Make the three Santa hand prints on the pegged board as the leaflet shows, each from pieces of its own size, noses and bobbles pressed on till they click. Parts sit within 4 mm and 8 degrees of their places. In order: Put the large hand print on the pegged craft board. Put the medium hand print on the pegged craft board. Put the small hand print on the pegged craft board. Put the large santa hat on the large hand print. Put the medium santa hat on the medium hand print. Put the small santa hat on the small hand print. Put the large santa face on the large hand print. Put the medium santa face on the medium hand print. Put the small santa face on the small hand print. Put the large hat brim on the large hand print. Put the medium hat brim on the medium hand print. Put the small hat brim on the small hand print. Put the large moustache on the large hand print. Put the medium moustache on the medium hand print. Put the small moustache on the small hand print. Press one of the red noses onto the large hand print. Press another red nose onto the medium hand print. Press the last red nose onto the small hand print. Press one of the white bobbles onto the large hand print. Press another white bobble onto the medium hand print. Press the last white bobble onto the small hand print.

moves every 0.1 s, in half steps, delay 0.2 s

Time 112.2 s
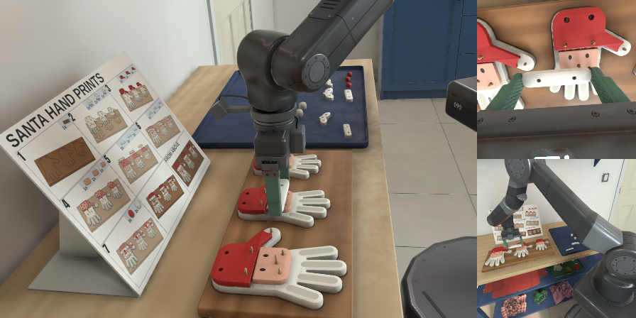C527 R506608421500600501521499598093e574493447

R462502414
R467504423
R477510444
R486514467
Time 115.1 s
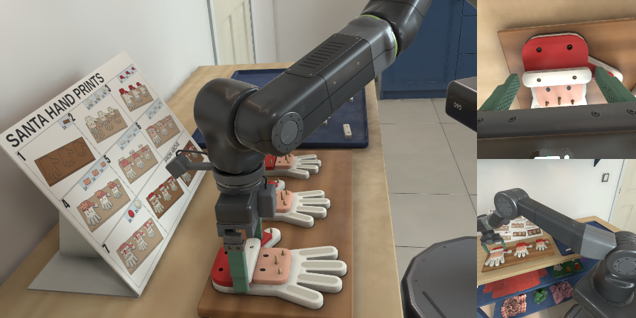C527 R492614390500600500520500598105e568520432

R534478583500498500500
R540490598
R542498604500498500496
R542498604
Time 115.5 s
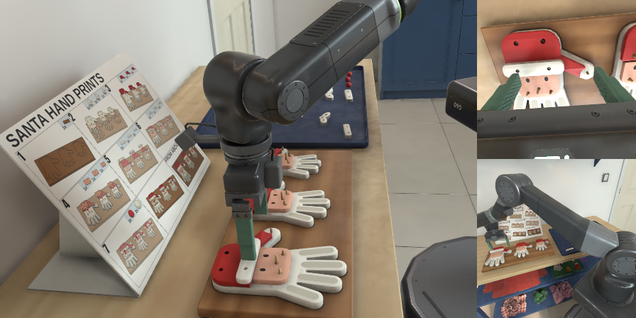C527 R495608398500600500520500598101e570506438

R544498604500500500496
R542500604
R542500606502498500496
R542500606
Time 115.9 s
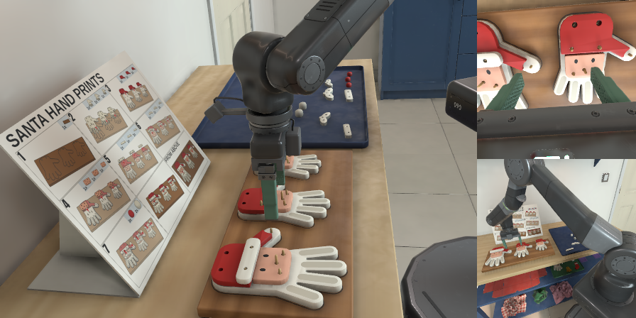C527 R506608422499600499518501598093e574491449

R542502604500498498497
R542502604
R542502604
R542502604502498500500
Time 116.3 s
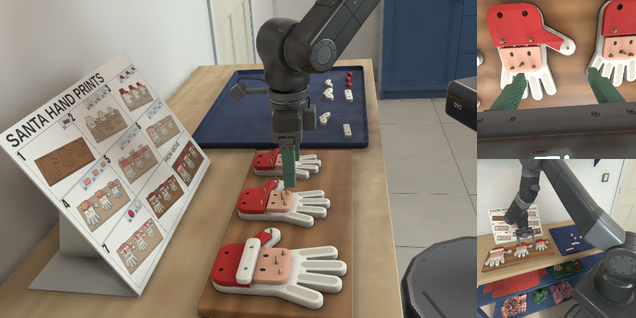C527 R514609442499600500517500598086e576482460

R542504604
R542504604
R544504606
R544502604500498500500
